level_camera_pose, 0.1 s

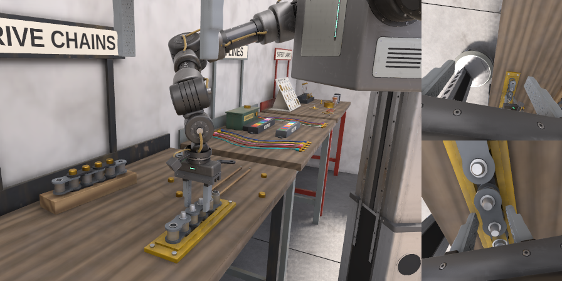R -25 377 786, 0 100 1, -89 0 46, 44. L -52 -8 377, 0 100 0, -83 0 56, 110. Base. Camera 440, 1 25 97, 100 -3 0
R494594447500600501411500546044 L487498344500600500417500556110 B500500500

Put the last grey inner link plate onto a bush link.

R494593447
